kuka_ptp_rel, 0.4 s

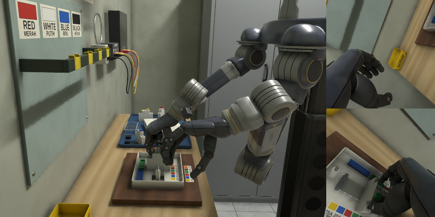R joints -14 56 -64 79 13 -98 74, 471 123 95, 0 -4 -100, 100 -3 0, 27, tips 14 16 124, 15 71 126, 6 45 62, -10 43 56, -22 42 51. L joints 27 26 33 118 39 -106 -73, 415 424 197, 42 27 -86, -84 48 -26, 46, tips 15 -16 124, 21 -77 125, 4 -78 125, -12 -78 122, -27 -80 109. Torso joints 595. Base. Camera 468 980 483, -1 -96 -26, -100 1 2

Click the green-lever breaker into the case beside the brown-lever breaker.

R: PTP_REL {A1 8.02, A2 2.72, A3 1.50, A4 11.39, A5 4.07, A6 -7.98, A7 -4.41}
R: GRIP(42.3)
R: SET_thumb({thumb_x 0.0, thumb_y -12.5, thumb_z 0.4})
R: SET_index({index_x 0.0, index_y 16.8, index_z 0.5})
R: SET_middle({middle_x 0.0, middle_y -0.7, middle_z 5.5})
R: SET_ring({ring_x 0.1, ring_y -1.4, ring_z 3.9})
R: SET_little({little_x 0.2, little_y -1.5, little_z 2.5})
L: PTP_REL {A1 -0.10, A2 0.10, A3 -0.12, A4 -0.01, A5 -0.18, A6 0.03, A7 0.11}
